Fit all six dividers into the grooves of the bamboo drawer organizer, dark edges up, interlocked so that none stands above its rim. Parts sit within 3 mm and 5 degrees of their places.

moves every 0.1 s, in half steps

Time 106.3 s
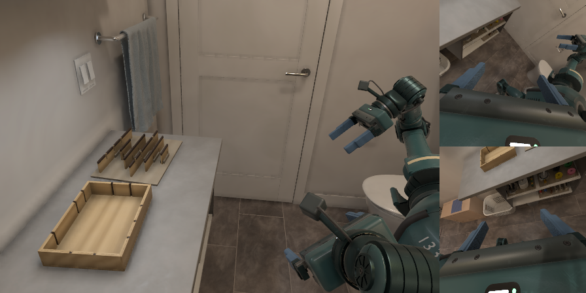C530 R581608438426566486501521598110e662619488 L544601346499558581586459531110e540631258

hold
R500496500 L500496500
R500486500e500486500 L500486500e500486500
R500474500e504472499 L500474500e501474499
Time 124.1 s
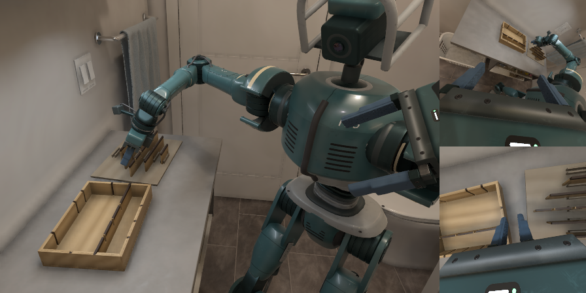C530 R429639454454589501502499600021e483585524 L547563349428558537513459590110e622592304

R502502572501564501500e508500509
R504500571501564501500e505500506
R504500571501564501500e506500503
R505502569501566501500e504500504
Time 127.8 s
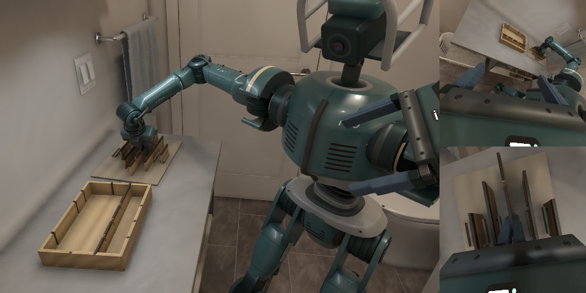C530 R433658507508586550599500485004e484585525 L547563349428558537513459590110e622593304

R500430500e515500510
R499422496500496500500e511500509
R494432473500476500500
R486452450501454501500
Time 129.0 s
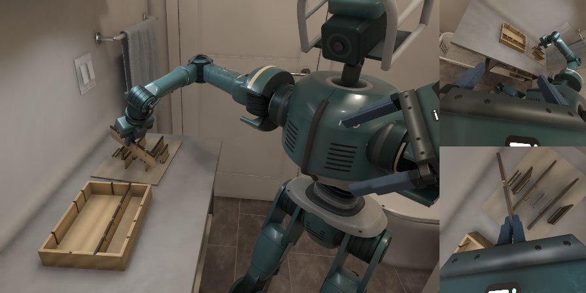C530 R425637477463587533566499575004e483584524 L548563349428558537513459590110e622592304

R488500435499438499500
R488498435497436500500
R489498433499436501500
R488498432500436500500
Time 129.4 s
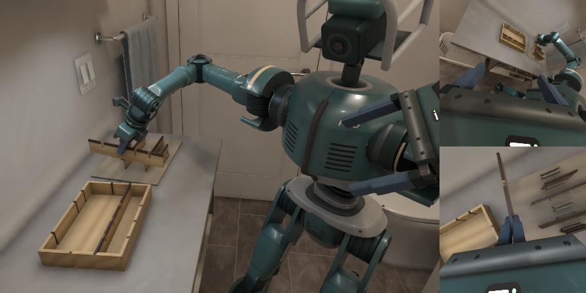C530 R422637463452587513525500597004e483584524 L548563349428558537513459590110e622592304

R489500430500436500500
R491500432500436500500
R491498432500436500500
R491498432500438500500
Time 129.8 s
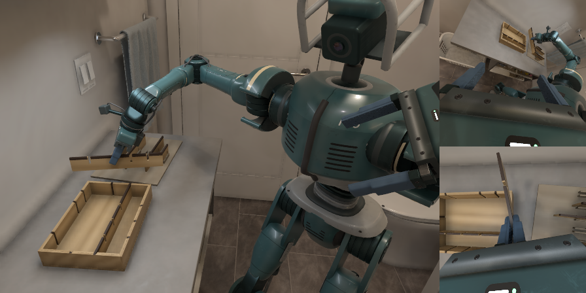C530 R421637450452587493483499599004e480584521 L548563349428558537513459590110e622592304

R492500433499438501500
R493500435499436501500
R493498435500436500500
R493500435500436500500
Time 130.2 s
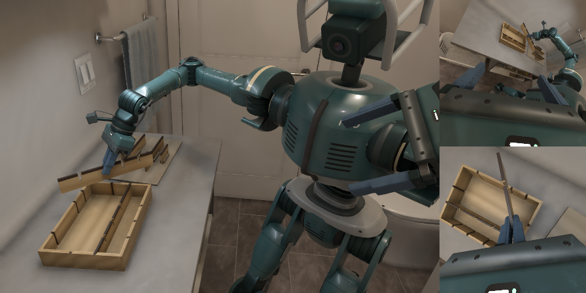C530 R419637434463588469436500577004e475585517 L548563349428558537513459590110e622592304

R495502436500436500500
R496504438500436500500e466502461
R498506436500436503500e465498454 Le503498500
R496510438500438503500e462502451
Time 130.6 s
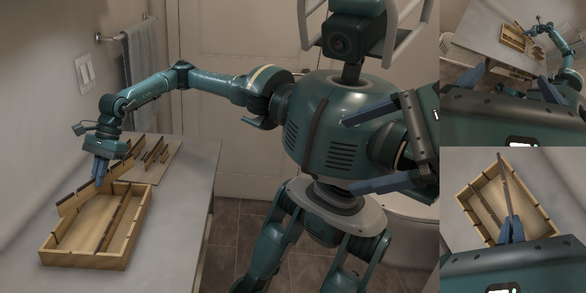C530 R418638420481588456408500539004e468586509 L547563349428558537513459590110e623592304

R496518440500442503500e462508442
R497528445500450500500e466508444
R500532465500468500500
R499530484
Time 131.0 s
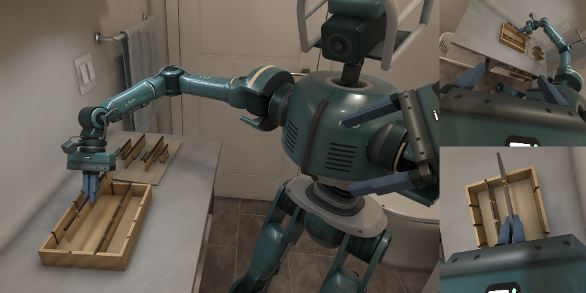C530 R418644409498588452400500505004e461587498 L547563349428558537513459590110e623592304

R499520499
hold
hold
hold
R500502500
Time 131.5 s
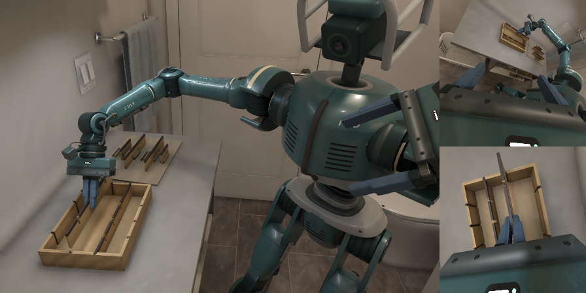C530 R418646409498588452400500504004e461588497 L548563349428558537513459590110e622592304

R499508501501498501500
R499510501
R500510500500500500500
R500512500
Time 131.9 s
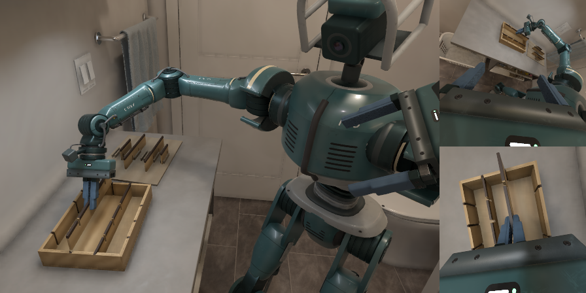C530 R417648409498588453400499503004e461588497 L547563349428558537513459590110e622592304

R500516500
R500522500
R499526501
R499530501
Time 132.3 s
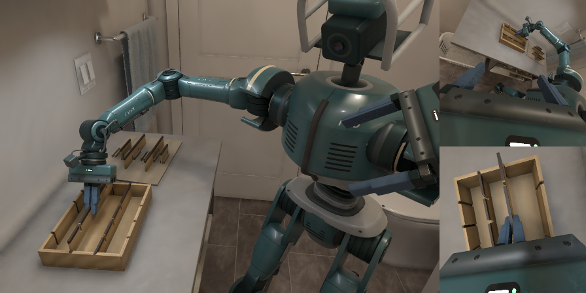C530 R417653409498588453400499504004e461589496 L548563349428558537513459590110e622592304

R500532500
R500532500
R500528500
R499520501
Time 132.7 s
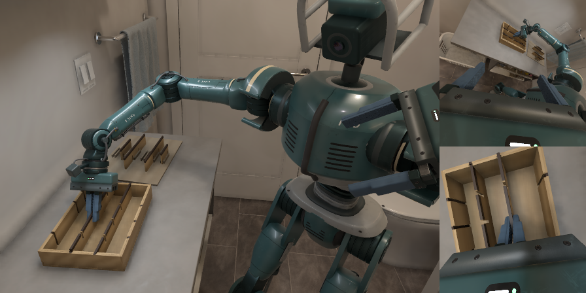C530 R418659409498588453400499504004e460591495 L548563349428558537513459590110e623592304

R499512501
hold
hold
hold
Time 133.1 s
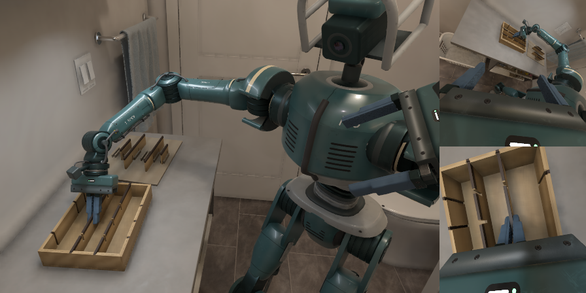C530 R418661409498588453400500504004e460592495 L548563349428558537513459590110e623592304

R500504500500500500517
hold
R500502500
hold
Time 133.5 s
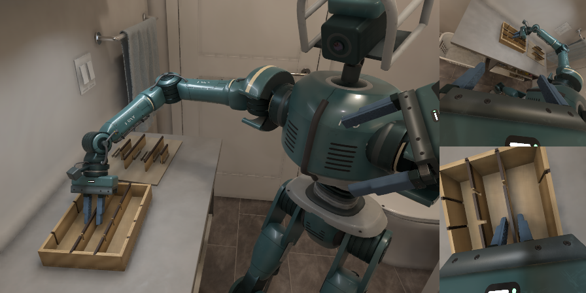C530 R417661409498588453400500504021e460592495 L547563349428558537513459590110e622592304

R500486500
R500464500
R503436509
R509414524
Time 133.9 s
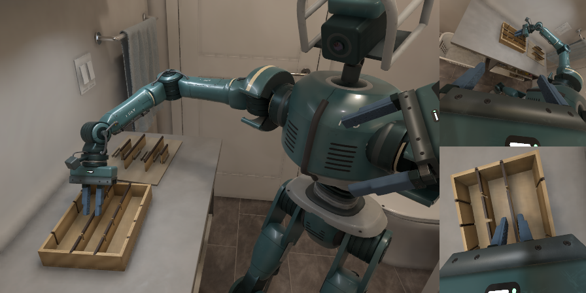C530 R418651410498588453400499504021e461590497 L547563349428558537513459590110e622592304

R515414554500502500500
R524436587497504500500
R529462610497504500500
R532480618497504500500
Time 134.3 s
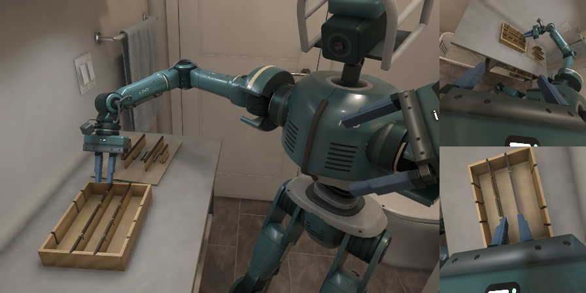C530 R423639429496587451400499507021e471586512 L548563349428558537513459590110e622592304

R533494620497504500500
R532500621497504500500e587492575
R533500620499504499500e589498565
R533500620499504499500e586500553
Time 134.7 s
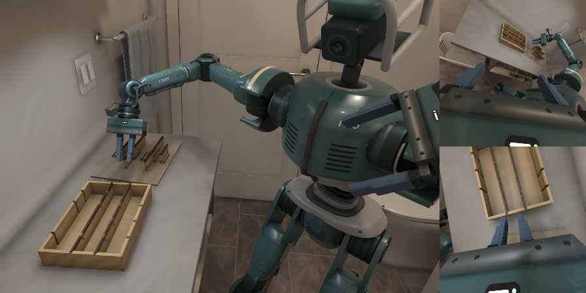C530 R430638456494586450401499510021e490584529 L547563349428558537513459590110e622593304

R533500620497504500500e591498547
R530502620497504500500e584500536
R530506620497504500500e583502529
R530510620497504500500e576504522
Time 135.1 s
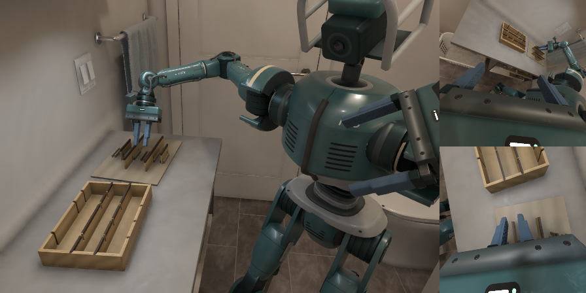C530 R436639482493585448401500513021e508584537 L547563349428558537513459590110e623592304

R529520613499504501500e565504516
R525532600500504500500e548508510
R518540571500502500500e530512502
R509538536
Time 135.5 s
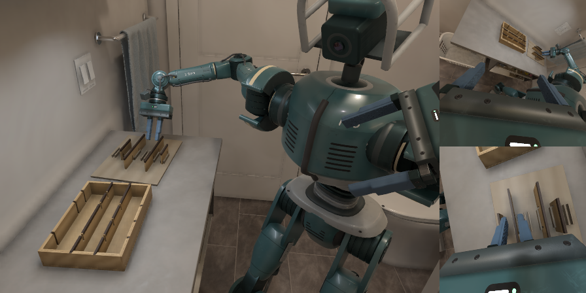C530 R441645500491585447401500515021e520586540 L548563349428558537513459590110e622592304

R501526510
R499512501
hold
R500500500
hold
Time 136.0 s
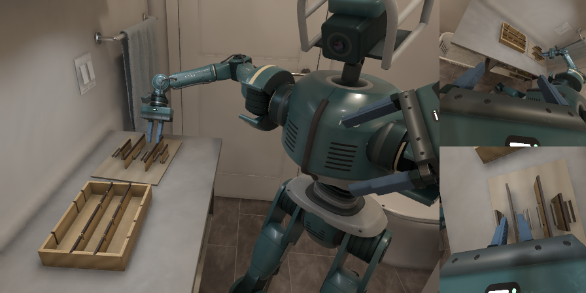C530 R441648501492585448401500515021e520587540 L548563349428558537513459590110e623592304

R501508499
R501522499499502499500
R501534499
R500540500
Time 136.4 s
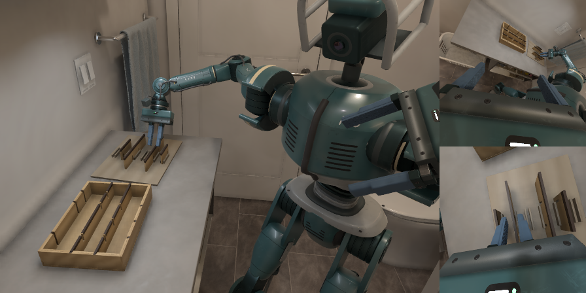C530 R442652501492585447401500516021e519587540 L548563349428558537513459590110e623592304

R500538500
R500530500
R499520499
R499510499
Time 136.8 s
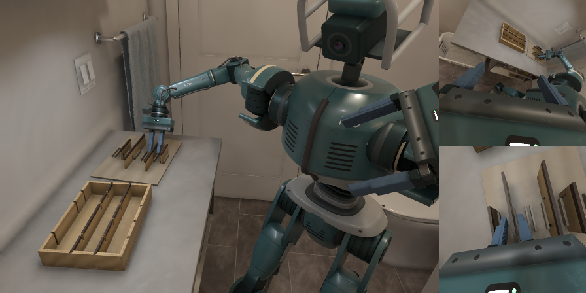C530 R442659501492585447401500516021e518589539 L548563349428558537513459590110e623592304

hold
hold
hold
R500500500500500500479
hold
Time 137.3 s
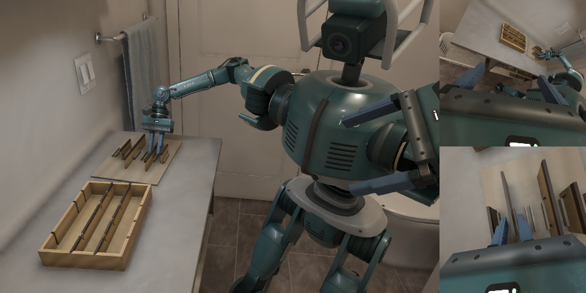C530 R442659500492585447401500516019e518589539 L548563349428558537513459590110e623592304

hold
hold
hold
hold
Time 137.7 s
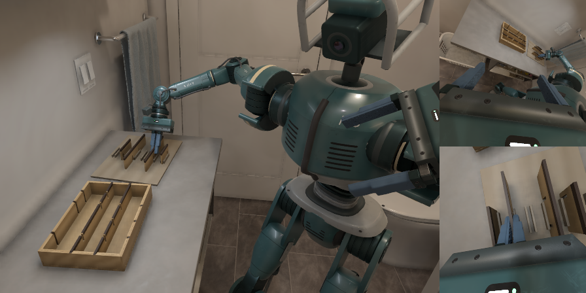C530 R442659500492585447401500516004e518589539 L548563349428558537513459590110e623592304

R501488501
R501466501
R500442500e514490503
R501426499e510488502
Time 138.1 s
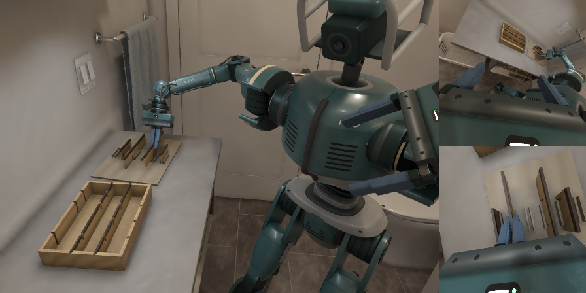C530 R442654501492585447401500516004e519587540 L547563349428558537513459590110e622593304

R496426479500508500500e511482503
R486436444500524500500e508476500
R479456413499542499500e500476500
R472474394499554499500e483470497
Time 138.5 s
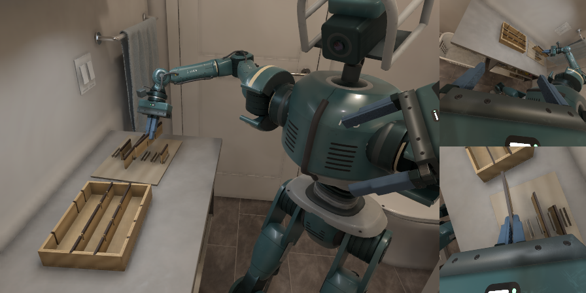C530 R440640493485585449404500528004e520583540 L548563349428558537513459590110e623592304

R471486396500556500500
R474494406500552500500e454442486
R477498414499548501500e443450480
R478502416497548500500e430476475
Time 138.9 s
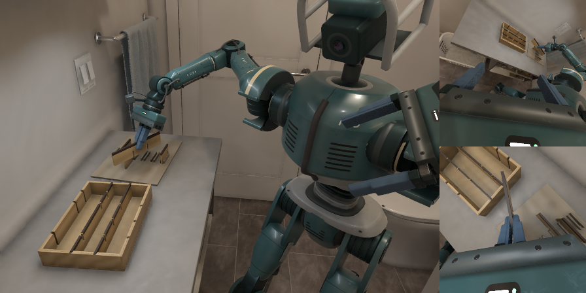C530 R433637469464585461424499565004e511573537 L548563349428558537513459590110e623592304

R480500417497548500500e424502475
R480500417500548500500e412524468
R476500410500552500500
R472502403500558500500
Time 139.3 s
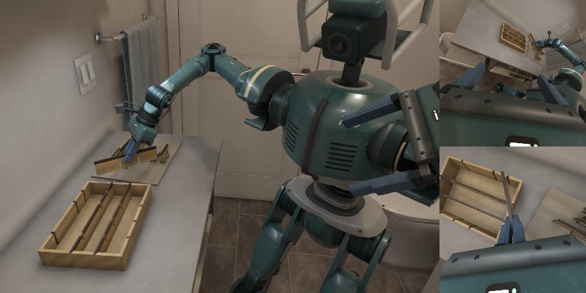C530 R429637450452584475452499588004e491577529 L548563349428558537513459590110e623592304

R472504397501562501500
R475510397500562503500
R479522405500554503500
R484532419500542500500
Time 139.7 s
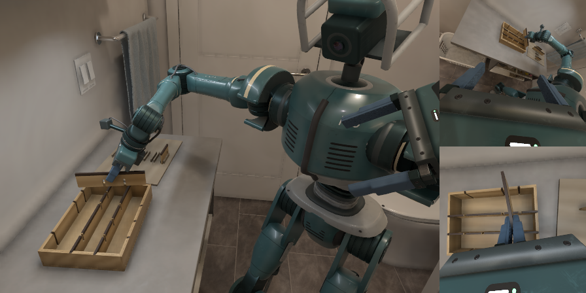C530 R424640428445583497493498600004e466591505 L547563349428558537513459590110e623592304

R492536450500524500500
R496532481
R500520500
R501506501
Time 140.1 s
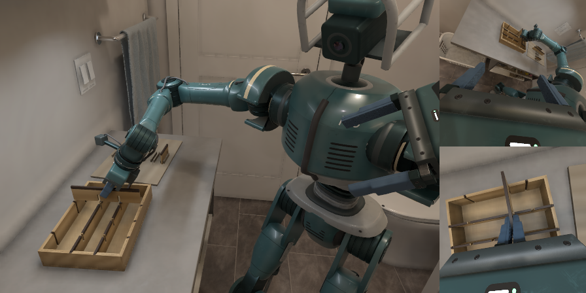C530 R422646422444583504504498600004e461596495 L548563349428558537513459590110e623592304

hold
hold
R499500499499502499500
R499502499497502500500
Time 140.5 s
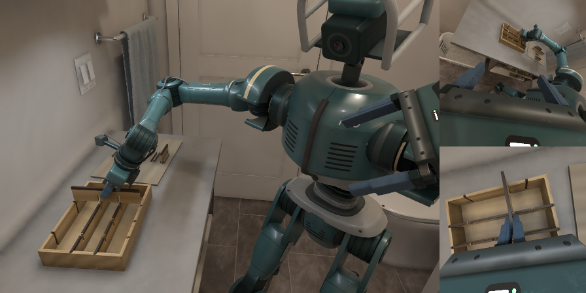C530 R422646422445583503504499600004e461596495 L548563349428558537513459590110e623592304

R499506499
R499510501
R499514501
R500516500
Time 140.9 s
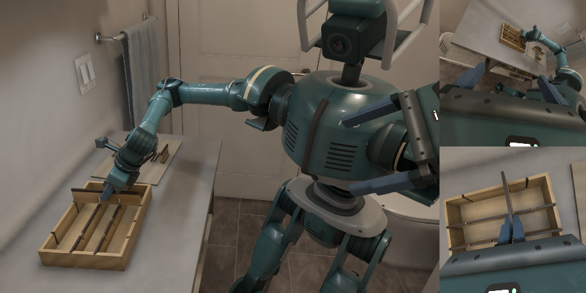C530 R422649422445583503504500600004e461596496 L548563349428558537513459590110e623592304

R500520500
R500528500
R500534500
R500538500
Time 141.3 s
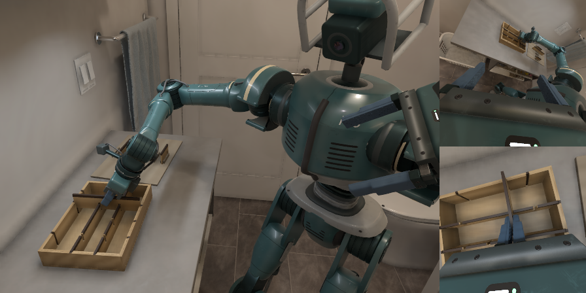C530 R422654422445583503504500600004e461598495 L548563349428558537513459590110e623592304

R500536500
R500532500
R500526500
R499522501
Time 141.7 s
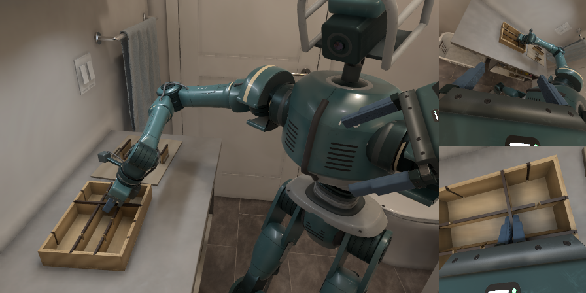C530 R422660422445583503504500600004e461599495 L548563349428558537513459590110e623592304

hold
hold
hold
R500506500500500500517
R500500500e497492497
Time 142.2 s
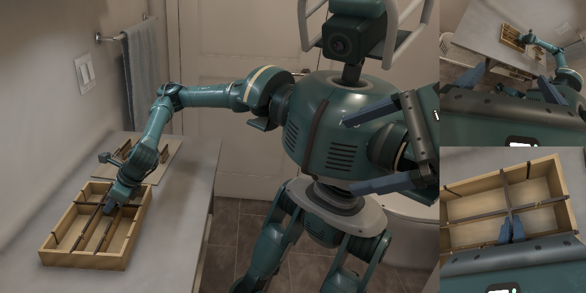C530 R422660422445583503504500600009e462600495 L548563349428558537513459590110e623592304

R499478499
R500450503500502500500
R499426520500512500500
R499414540500526500500
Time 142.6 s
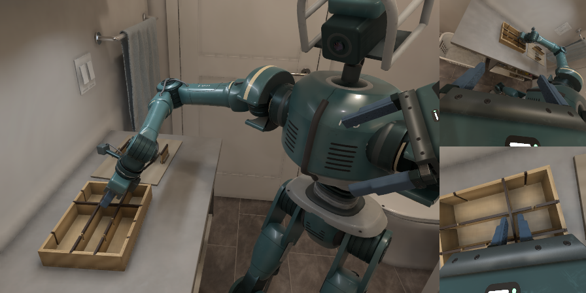C530 R422651423445583505508500600021e461596496 L548563349428558537513459590110e623592304

R499428569500544500500
R500454593500556500500
R500474608501562499500
R500488610501562499500
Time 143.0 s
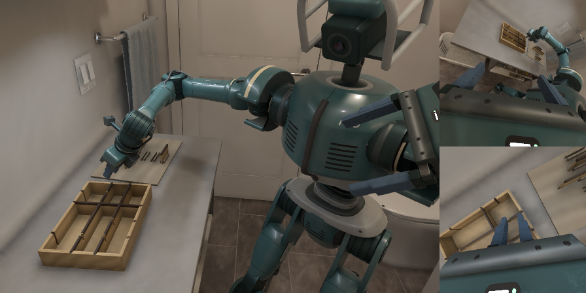C530 R422639442450583525544500590021e464592502 L548563349428558537513459590110e623592304

R501494612500562500500
R502498610500562500500
R504500609501562499500
R504502609500564497500
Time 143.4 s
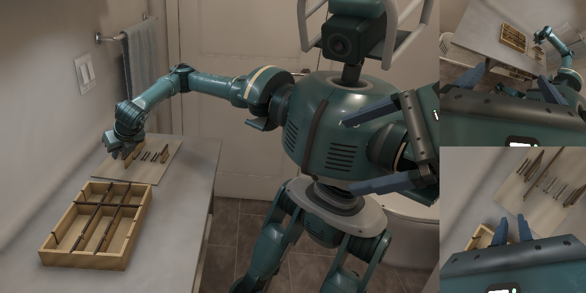C530 R422639466467583544580499561021e470588511 L548563349428558537513459590110e623592304

R502502608499562499500
R504502606500562500500
R505506605500562500500
R504514601500560500500
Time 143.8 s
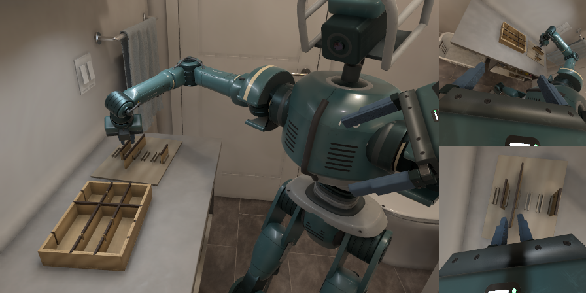C530 R423639486487584553597499524021e476584518 L548563349428558537513459590110e623592304

R503526591500554500500
R503536577501546499500
R501538548501528499500
R499532520500510500500
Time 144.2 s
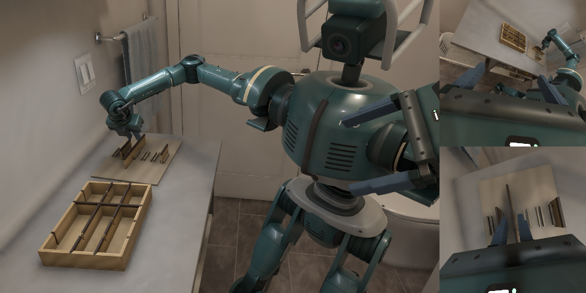C530 R423646505509583555599499485021e478583519 L547563349428558537513459590110e623592304

R498518504
R500506500
R499502499500500500500
hold
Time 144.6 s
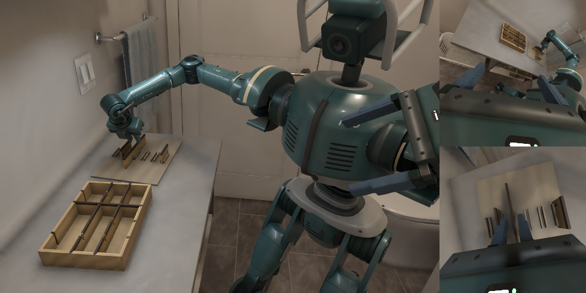C530 R423649506509583554599499484021e477583519 L548563349428558537513459590110e623592304

hold
R500512500
R499526499
R499536499
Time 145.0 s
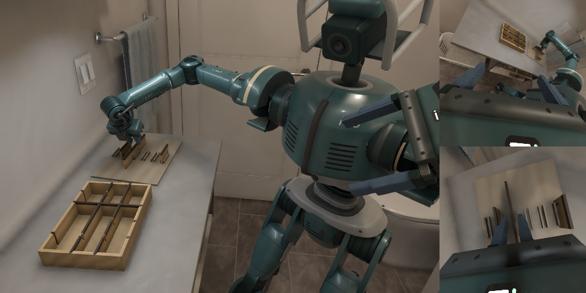C530 R423651506510583554599499484021e477584519 L548563349428558537513459590110e623592304

R500536500
R500532500
R500524500499500501500
R500514500
